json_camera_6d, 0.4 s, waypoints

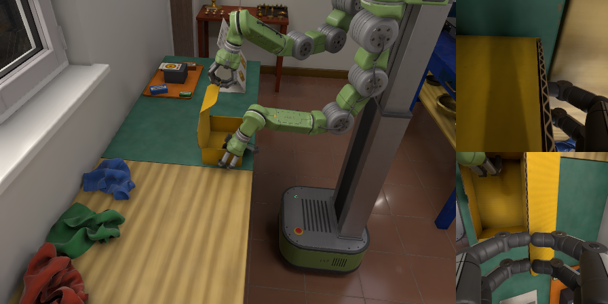R -35 -261 1316, -31 73 60, -95 -29 -13, 0, tips 19 -8 129, 18 6 129, -18 7 129, -18 -9 131. L -20 45 1341, -48 67 57, -8 61 -79, 5, tips 19 11 128, 18 -10 128, -18 -10 128, -18 11 129. Base. Camera 877, 2 -78 -62
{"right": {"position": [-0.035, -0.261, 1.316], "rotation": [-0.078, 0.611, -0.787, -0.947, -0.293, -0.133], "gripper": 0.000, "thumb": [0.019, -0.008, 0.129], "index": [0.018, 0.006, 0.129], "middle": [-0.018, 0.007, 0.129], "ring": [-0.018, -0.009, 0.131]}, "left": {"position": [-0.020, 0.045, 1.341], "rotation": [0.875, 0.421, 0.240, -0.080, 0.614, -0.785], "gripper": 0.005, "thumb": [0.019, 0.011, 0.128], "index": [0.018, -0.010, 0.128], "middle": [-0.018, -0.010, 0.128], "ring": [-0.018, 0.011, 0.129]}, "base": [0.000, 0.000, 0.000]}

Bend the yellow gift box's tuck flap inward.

{"right": {"position": [-0.027, -0.225, 1.342], "rotation": [-0.081, 0.618, -0.782, -0.743, -0.560, -0.365], "gripper": 0.000, "thumb": [0.019, 0.005, 0.120], "index": [0.018, -0.013, 0.117], "middle": [-0.018, -0.012, 0.117], "ring": [-0.018, 0.015, 0.114]}, "left": {"position": [-0.020, 0.052, 1.348], "rotation": [0.863, 0.437, 0.252, -0.087, 0.621, -0.779], "gripper": 0.000, "thumb": [0.019, 0.007, 0.126], "index": [0.018, -0.001, 0.122], "middle": [-0.018, 0.000, 0.123], "ring": [-0.018, -0.001, 0.122]}, "base": [0.000, 0.000, 0.000]}
